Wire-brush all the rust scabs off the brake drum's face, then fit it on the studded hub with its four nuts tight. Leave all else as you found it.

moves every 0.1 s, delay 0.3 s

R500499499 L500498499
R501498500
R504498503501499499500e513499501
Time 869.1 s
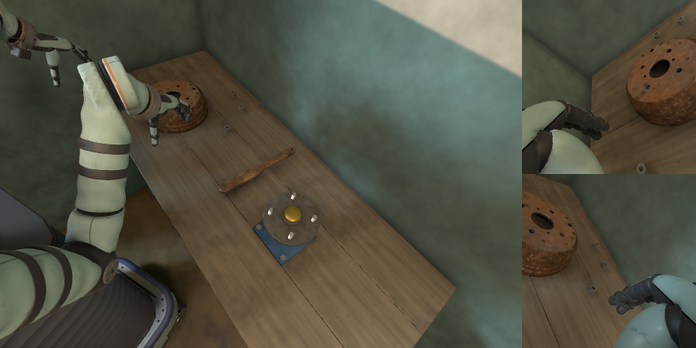C555 R462613353500600500550500586081t513490603i518589604m503590605e441616277 L393613397500600500450500413081t513510603i518411604m503410605e351617330

R509498508502497498500e531497500
R517497512502495498500e547493500 L500499499
R526495513502495499500e560486501
R534493511e567478499
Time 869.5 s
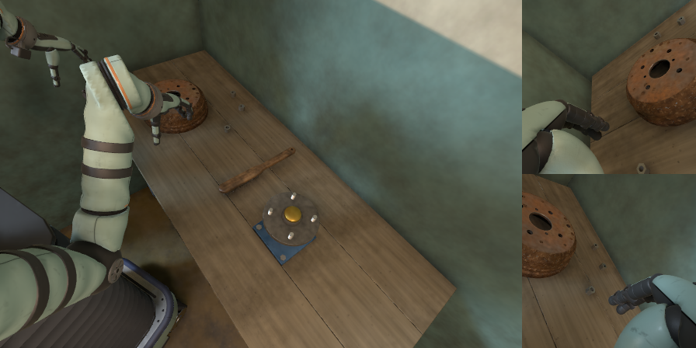C555 R463613356502600501548498587081t513490603i518589604m503590605e448615277 L393613397500600500450500413081t513510603i518411604m503410605e351616330

R540491508500500500500e568469497
R543487504499502501500e563463495
R542485499499504502500e553463493
R534485497499504502500e539469493
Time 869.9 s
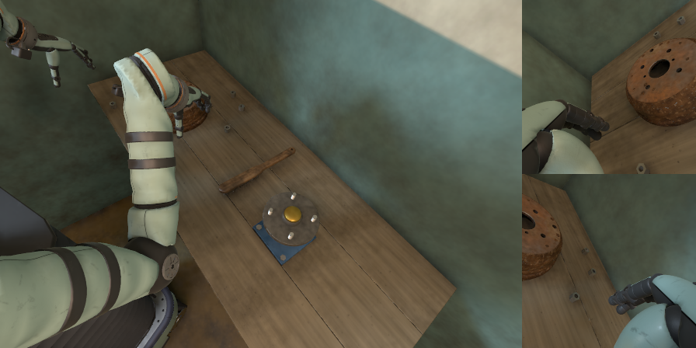C555 R478611361503600502545497589081t513490603i518589604m503590605e475606276 L393613397500600500450500413081t513510603i518411604m503410605e351616330

R522488497500503502500e524479495
R509493498500502501500e511490498
R502497499
hold
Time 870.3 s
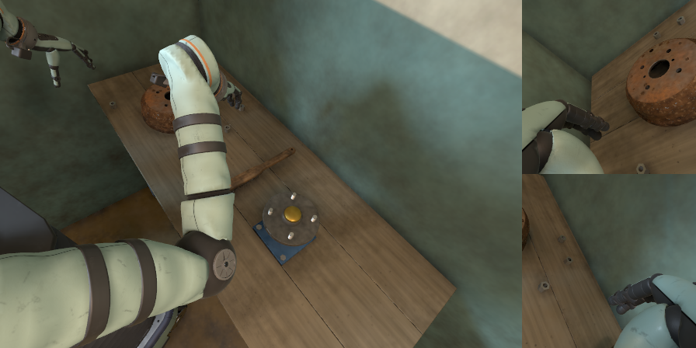C555 R493605360500600500550500587081t513490603i518589604m503590605e493593273 L393613397500600500450500413081t513510603i518411604m503410605e351617330

hold
hold
hold
hold
R498497498
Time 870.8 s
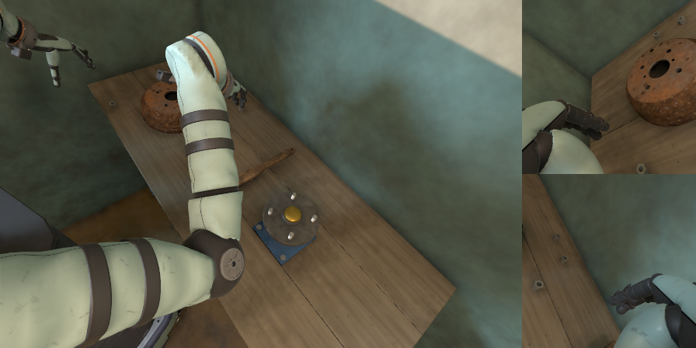C555 R493605360500600500550500587081t513490603i518589604m503590605e493592273 L393613397500600500450500413081t513510603i518411604m503410605e351617330

hold
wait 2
B502497494
B507490481
B512481465
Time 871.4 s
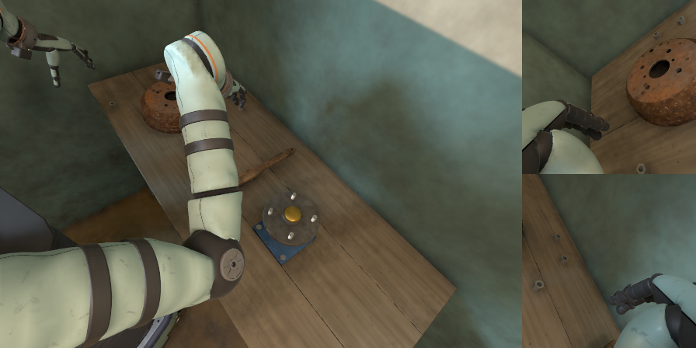C555 R493605360500600500550500587081t513490603i518589604m503590605e493592273 L393613397500600500450500413081t513510603i518411604m503410605e351617330

B516473451
B519467441
B522464434
B522463433
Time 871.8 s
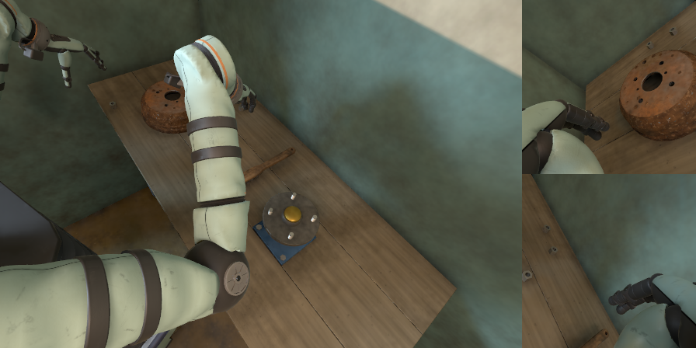C555 R509604349501600500558500581081t513490603i518589604m503590605e502592262 L413613395500600500442500419081t513510603i518411604m503410605e366617333

B520465436
B517470445
B514477457
B510485472
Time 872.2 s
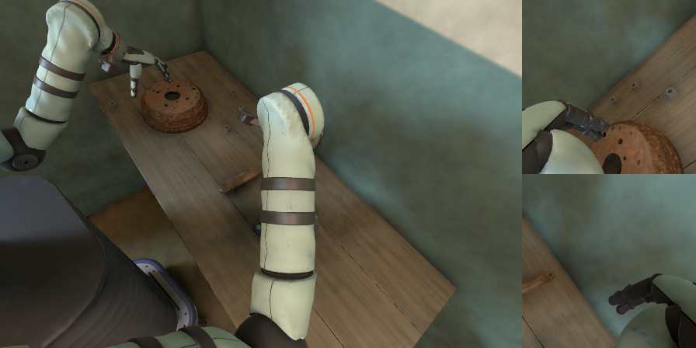C555 R539605324500600500572500570081t513490603i518589604m503590605e517592238 L453613387500600500428500430081t513510603i518411604m503410605e397617334

B504494488
hold
hold
hold
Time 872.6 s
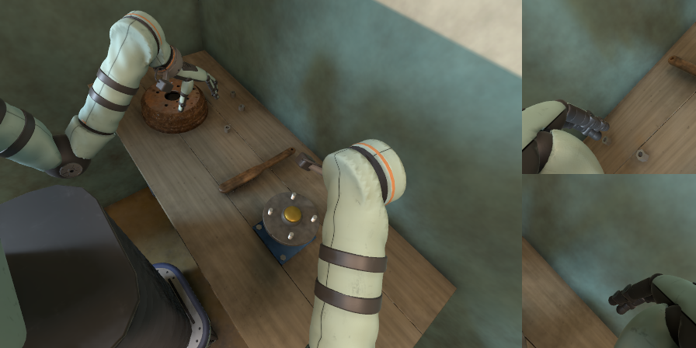C555 R555605305500600500579500561081t513490603i518589604m503590605e522592226 L477613378499600500421500439081t513510603i518411604m503410605e411617333

hold
hold
hold
hold
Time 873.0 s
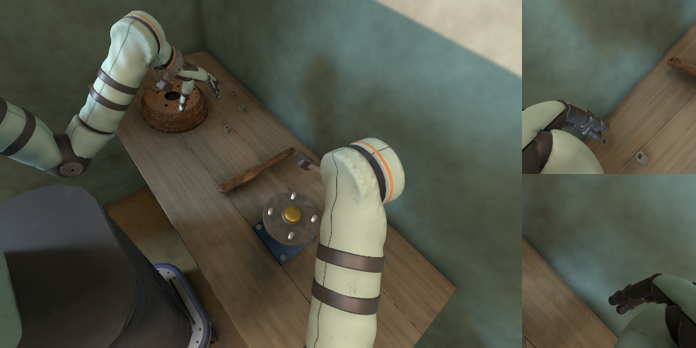C555 R554605306500600500579500561081t513490603i518589604m503590605e522592226 L475613378500600500421500439081t513510603i518411604m503410605e411617333

hold
L501501497500505500500t500498501i500502501m500503500e493500509
L506503493500511500500t500495501i500503501m500502500e486500518
L510506489500518500500t500482504i500512503m500506501e480498526
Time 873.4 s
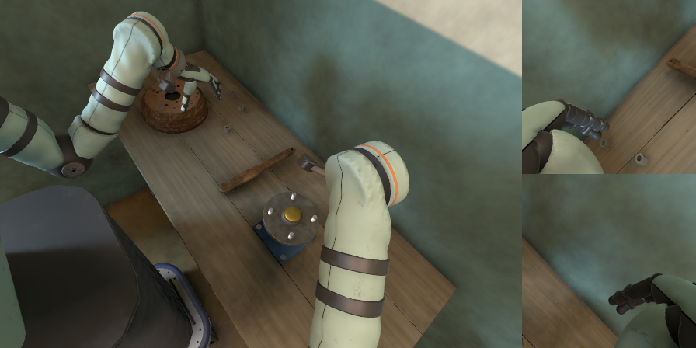C555 R554605306500600500579500561081t513490603i518589604m503590605e522592226 L475613378500600500421500439081t513510603i518411604m503410605e411617333

L513509485500523499500t500497501i500502501m500501500e477495532
L515511483499526499500t500503500m500501500e481493530
L515512482499528500500
L516511482499529500500
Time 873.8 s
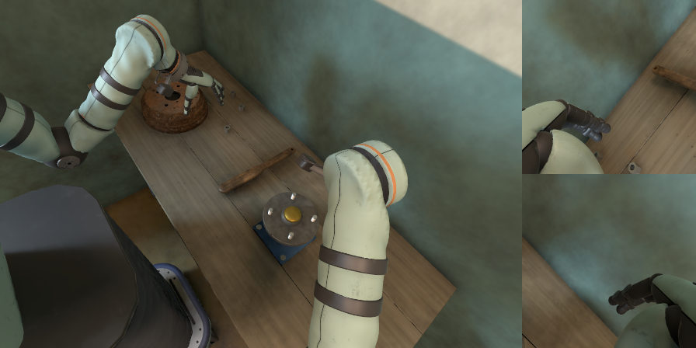C555 R554605306500600500579500561081t513490603i518589604m503590605e522592226 L480616374500600501408500460071t513500606i518419607m503415606e404616343

L517511481499529499500
L517511481500528499500
L516512482500528499500
L516511482499528499500e516493504
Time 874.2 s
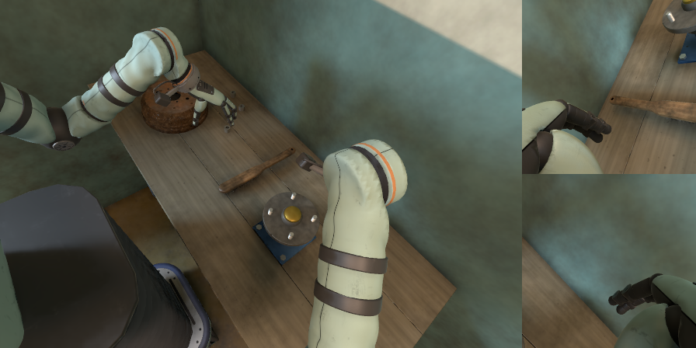C555 R554605306500600500579500561081t513490603i518589604m503590605e522592226 L486622367499600500400499497079t513506604i518415606m503414605e403613350

L516511482499528500500e520493502
L516511481500528500500
L516511482500528499500
L515509484500526499500
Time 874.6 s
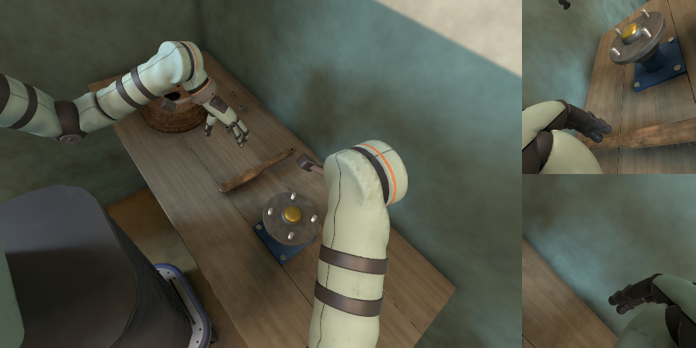C555 R554605306500600500579500561081t513490603i518589604m503590605e522592226 L494628358500600500410500544080t513507604i518415606m503414605e409610352

L512508486500522500500
L508505489500515500500
L505502493500509499500
L502500497500505499500
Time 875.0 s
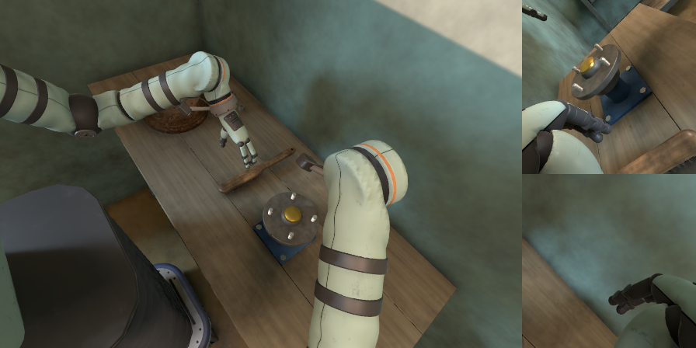C555 R554605306500600500579500561081t513490603i518589604m503590605e522592226 L500633351500600500431500572080t513507604i518415606m503414605e419606353

L499499499
hold
hold
hold
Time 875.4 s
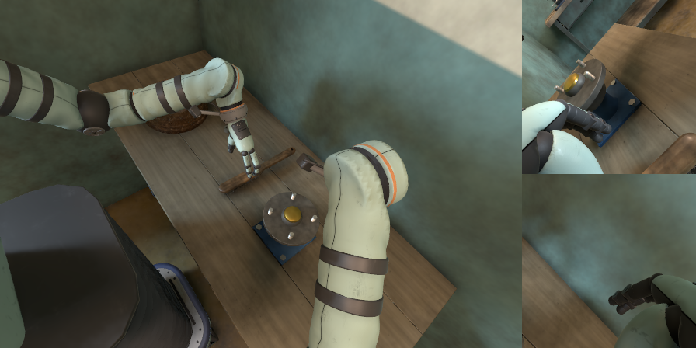C555 R554605306500600500579500561081t513490603i518589604m503590605e522592226 L503634349500600500441500581080t513507604i518415606m503414605e422604353

hold
hold
L498497499
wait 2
L499499500
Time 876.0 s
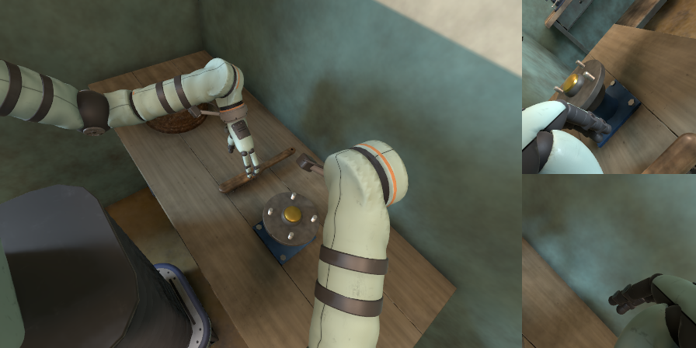C555 R554605306500600500579500561081t513490603i518589604m503590605e522592226 L502634349500600500440500580080t513507604i518415606m503414605e421604353

hold
L500502500t500493500i500504500m500505500
L500509499t500488500i500509500m500511500
L500517498t500488500i500510500m500511500e499500501
L500523498t500488500i500509500m500512500e498498504
L500525499t500487500i500510500m500512500
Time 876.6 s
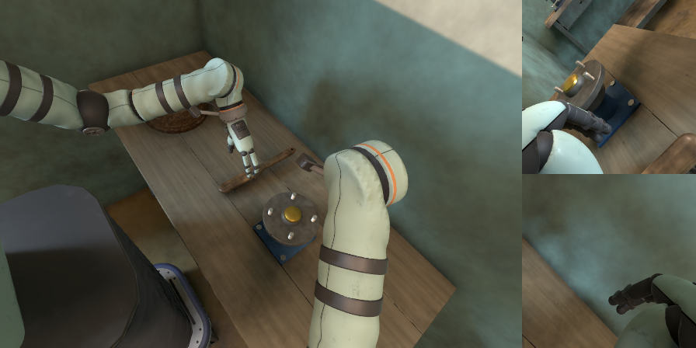C555 R554605306500600500579500561081t513490603i518589604m503590605e522592226 L502636349500600500440500580068t513500605i518420606m504419606e421605352

L499524499t500487500i500510500m500512500
L499520499t500489500i500509500m500512500
L499514499t500490500i500512500m500513500
L499508500t500490500i500514500m500512500e502499503
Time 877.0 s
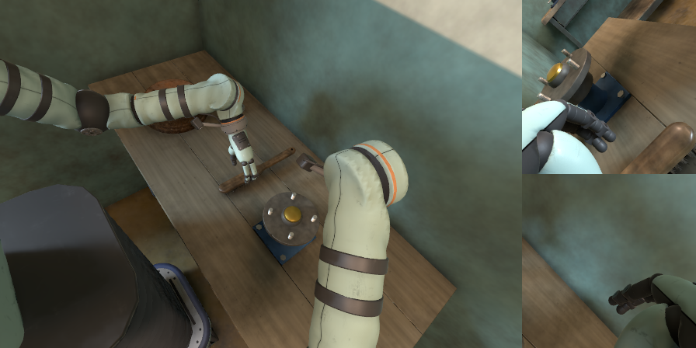C555 R554605306500600500579500561081t513490603i518589604m503590605e522592226 L503647348500600500440500580039t513485605i518433606m504435606e421605352

L499503500t500495499i500507499m500503499
Lt502478492i499512495m500507496
Lt504463483i499520491m500512494
Lt505460479i499524489m501514493
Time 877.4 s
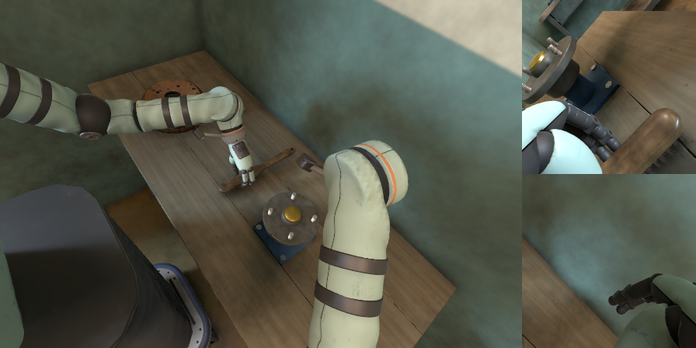C555 R554605306500600500579500561081t513490603i518589604m503590605e522592226 L503652348501600500440500580026t513481606i518443607m503442607e421605352

Lt505460479i499526489m501517493
hold
Li500527489
Li496526489
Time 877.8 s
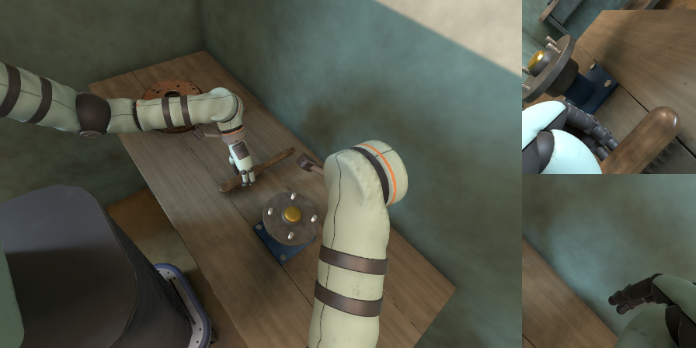C555 R554605306500600500579500561081t513490603i518589604m503590605e522592226 L503652348501600500440500580023t513478604i517442605m504442605e421605352

hold
hold
hold
hold
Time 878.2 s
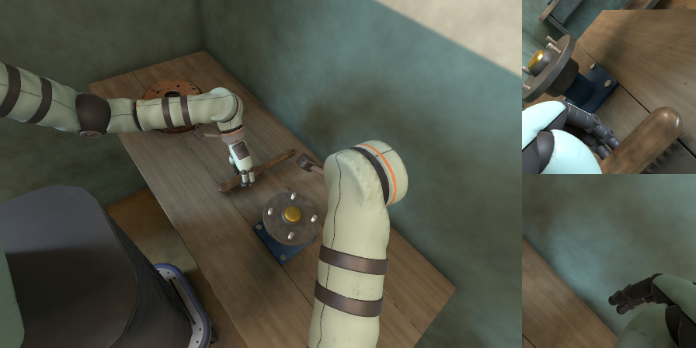C555 R554605306500600500579500561081t513490603i518589604m503590605e522592226 L503652348501600500440500580023t513478604i520443605m504442605e421605352

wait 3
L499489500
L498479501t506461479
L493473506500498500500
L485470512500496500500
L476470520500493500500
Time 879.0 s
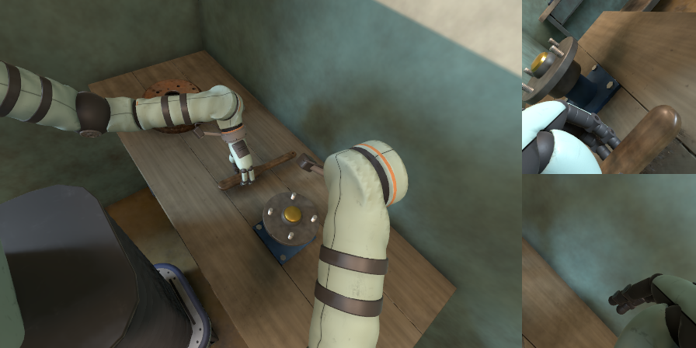C555 R554605306500600500579500561081t513490603i518589604m503590605e522592226 L503646349500600500440500580024t512478604i520443605m504441606e420605353

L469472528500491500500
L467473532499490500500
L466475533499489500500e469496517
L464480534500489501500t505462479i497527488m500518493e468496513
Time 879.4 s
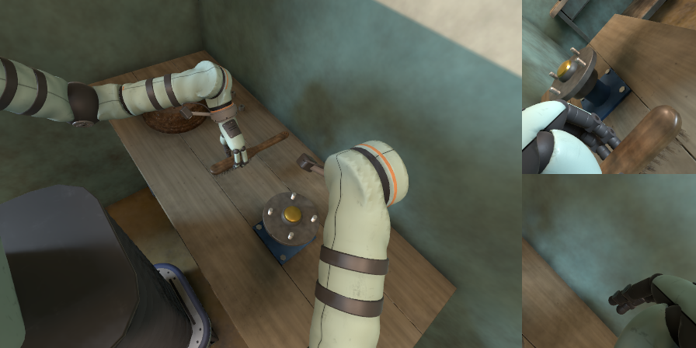C555 R554605306500600500579500561081t513490603i518589604m503590605e522592226 L494636357501600501433500574024t513478604i520443605m504441606e410604361

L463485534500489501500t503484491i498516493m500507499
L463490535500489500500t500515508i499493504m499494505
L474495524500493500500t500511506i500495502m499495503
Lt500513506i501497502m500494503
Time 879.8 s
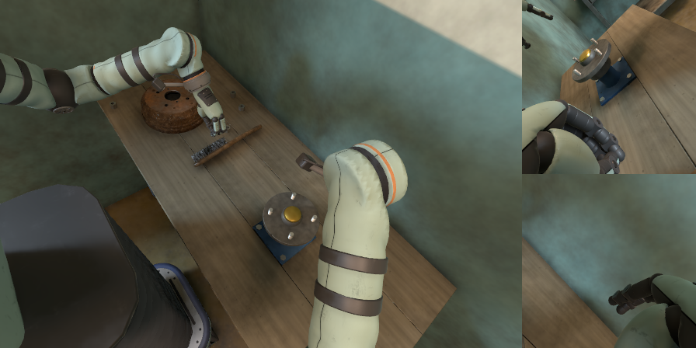C555 R554605306500600500579500561081t513490603i518589604m503590605e522592226 L479627372500600500421500562000t513457597i517454602m504456601e395602368

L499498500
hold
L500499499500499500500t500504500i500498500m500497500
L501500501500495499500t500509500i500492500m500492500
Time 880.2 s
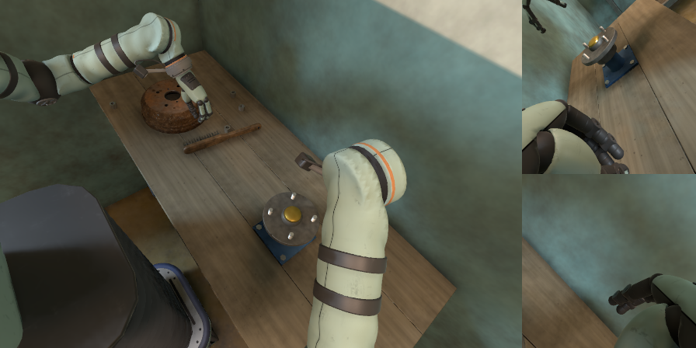C555 R554605306500600500579500561081t513490603i518589604m503590605e522592226 L472626379500600500418500557008t513470604i518450606m504450605e389601370

L503500502499490498500t500514500i500487500m500487500
L506501504498483497500t500517500i500484500m500484500
L509503506497477496500t500513500i500488500m500488500
L511504507497474495500e501515482
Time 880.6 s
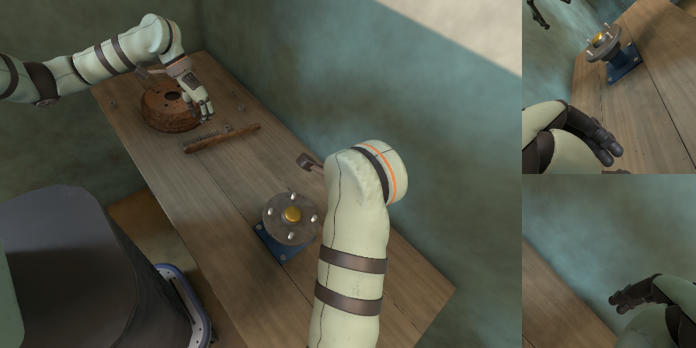C555 R554605306500600500579500561081t513490603i518589604m503590605e522592226 L474627380502600499412503547029t513481605i518440606m504440605e389602369

L511504507498473495500e503516480
L511504506498473495500e504515479
L511504506497473495500e506514478
L511503507497472495500e509513477
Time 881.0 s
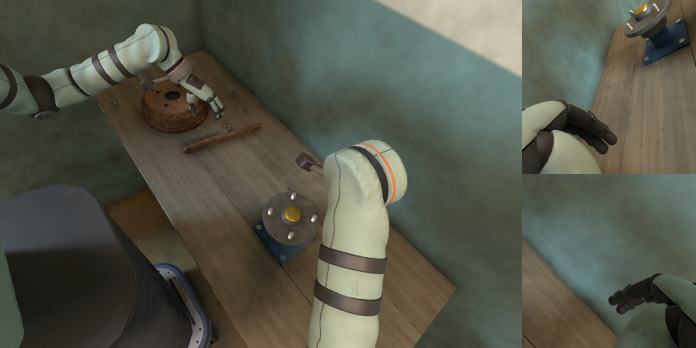C555 R554605306500600500579500561081t513490603i518589604m503590605e522592226 L479629383510599496401510509048t513491605i518431606m504431605e388608362

L511504507497472495500e512513476
L511504507498472495500
L512504506498472496500
L512504506497472496500e517507479
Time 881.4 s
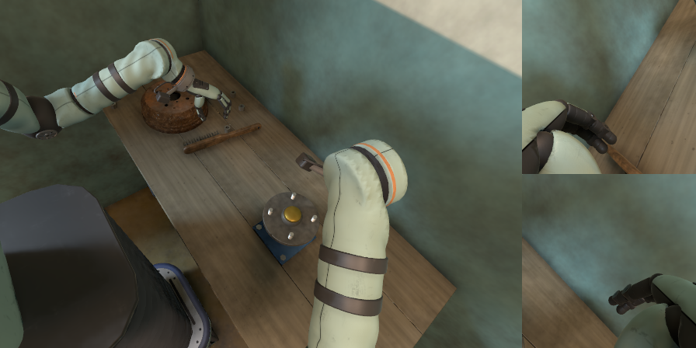C555 R554605306500600500579500561081t513490603i518589604m503590605e522592226 L484631386517598496405516473048t513491605i518431606m504431605e391614352

L511504506497472495500e512503490
L511504506498472495500e510500497
L512503506498472495500e512498501
L512503506497473495500e516496503
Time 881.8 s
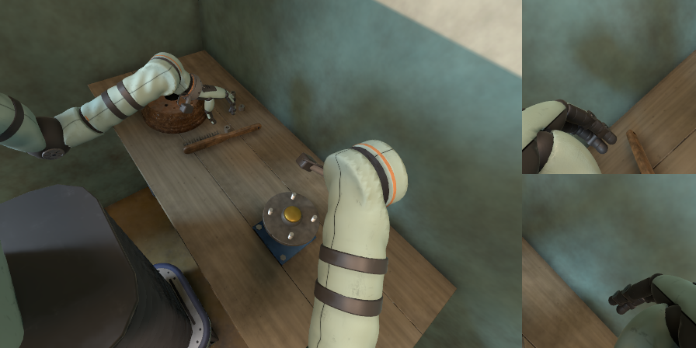C555 R554605306500600500579500561081t513490603i518589604m503590605e522592226 L490634389525597501430519431048t513491605i518431606m504431605e397617344

L511504506497473495500e519495503
L511504507497472496500e522493504
L512503507497472496500e525491506
L512503506497472495500e527489506
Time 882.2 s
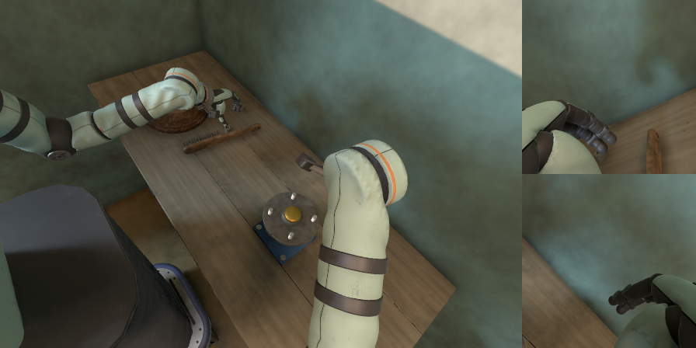C555 R554605306500600500579500561081t513490603i518589604m503590605e522592226 L495636392530595507460519410048t513491605i518431606m504431605e404615344

L512503506497472495500e529487506
L511503507497472495500e532483506
L511503507497473495500e535482502
L511502506498475496500e536482496
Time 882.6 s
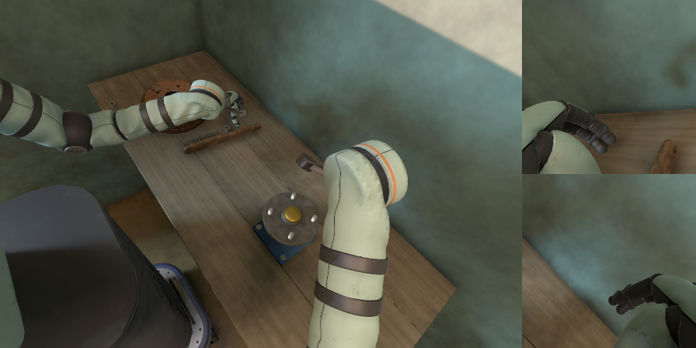C555 R554605306500600500579500561081t513490603i518589604m503590605e522592226 L501638395531594516502516401048t513491605i518431606m504431605e415611346

L509502504498478496500e534482494
L506501503498484497500
L503500502499490498500
L500499501
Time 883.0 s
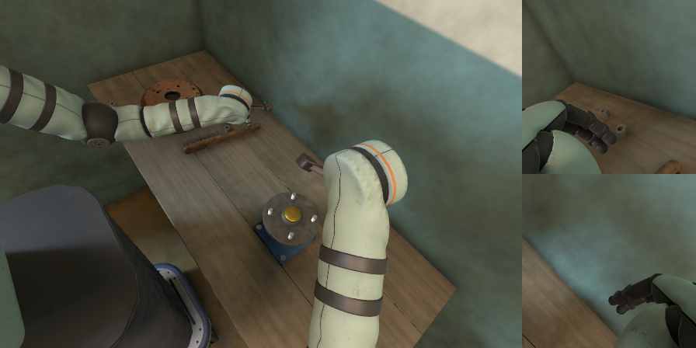C555 R554605306500600500579500561081t513490603i518589604m503590605e522592226 L506640399529593524540511409048t513491605i518431606m504431605e430603345

hold
hold
L499506499
L499513499
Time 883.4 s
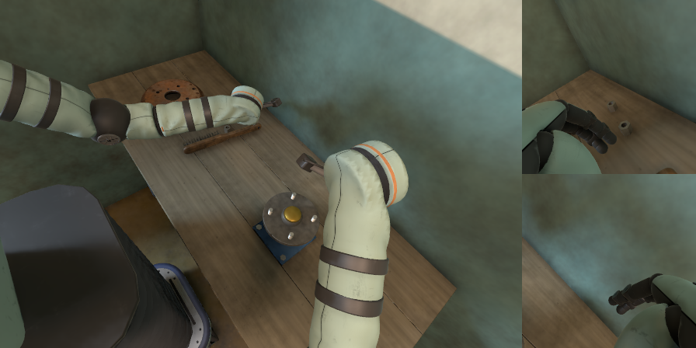C555 R554605306500600500579500561081t513490603i518589604m503590605e522592226 L507640399529592526548509413048t513491605i518431606m504431605e434601344

L499516500
L498517500499500500500
L498518500
L498518500
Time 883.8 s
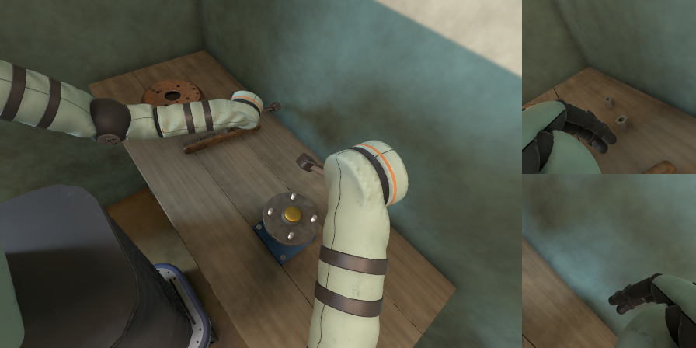C555 R554605306500600500579500561081t513490603i518589604m503590605e522592226 L507646399529592525548509413048t513491605i518431606m504431605e434600344

L499515500
L499511499
hold
L498500500
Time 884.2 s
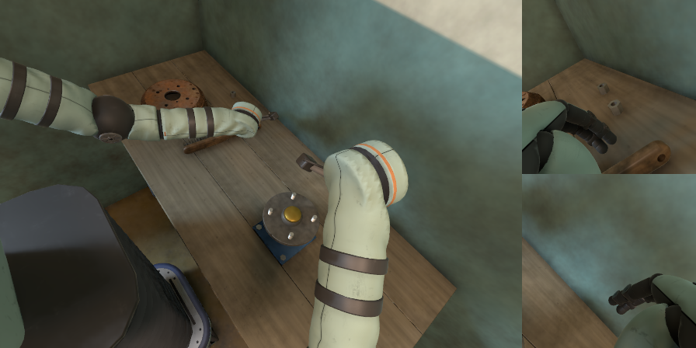C555 R554605306500600500579500561081t513490603i518589604m503590605e522592226 L507654399529593525548509413048t513491605i518431606m504431605e436599344

hold
hold
Lt500496500i500502500m500503500
Lt500494500i500504500m500505500
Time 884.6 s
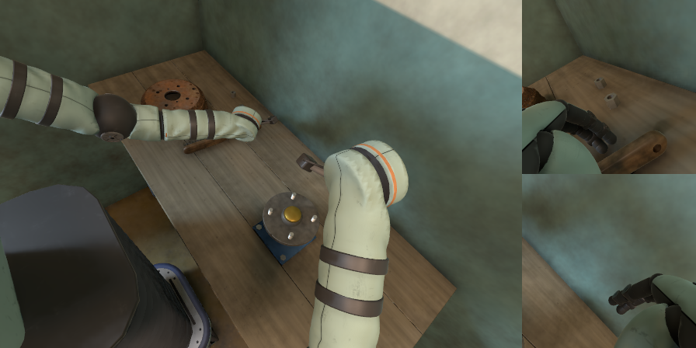C555 R554605306500600500579500561081t513490603i518589604m503590605e522592226 L507655399529593525548509413048t513491605i518431606m504431605e437598344

Li500505500m500505500
Lt500495500i500505500m500505500
Lt500496500i500506500m500505500
Lt500496500i500506500m500505500
Lt500496500i500506500m500505500
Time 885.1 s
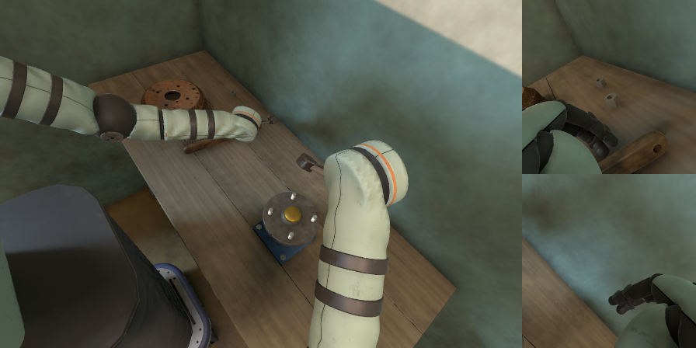C555 R554605306500600500579500561081t513490603i518589604m503590605e522592226 L507655399529593525548509413037t513486605i518436606m504436605e437598344

Lt500495500i500506500m500505500
Lt500495500i500506500m500505500
Lt500495500i500506500m500505500
Lt500495500i500506500m500506500
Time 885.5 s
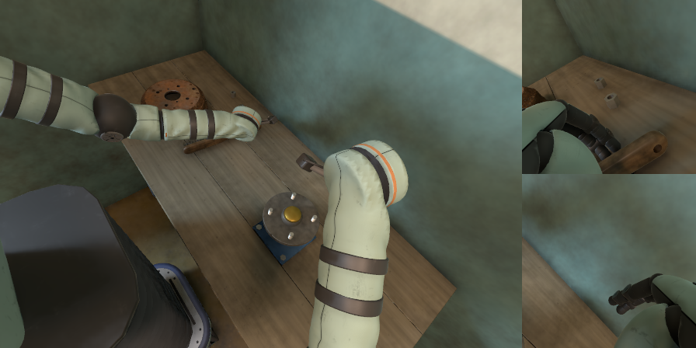C555 R554605306500600500579500561081t513490603i518589604m503590605e522592226 L507655399529593525548509413024t513480605i518444606m504443606e437598344

Lt500495500i500506500m500506500
Lt500495500i500507500m500506500
Lt500498500i500502500m500506500
Lt500497499i500504499m500501499
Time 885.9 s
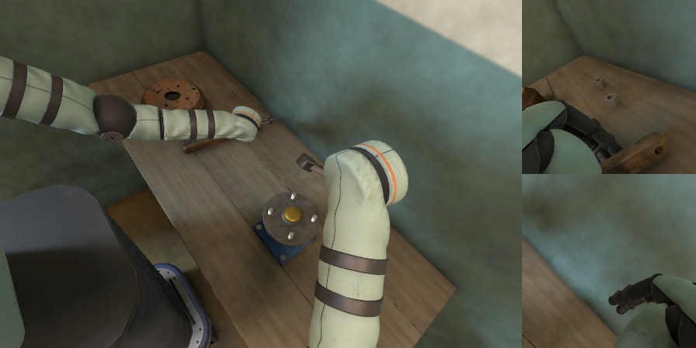C555 R554605306500600500579500561081t513490603i518589604m503590605e522592226 L507655399529593525548509413012t513475605i518450606m504450606e437598344

Lt502481494i499512495m500505497
Lt504467484i498522489m500509494
Lt506459476i498528484m500514493
Lm501513493
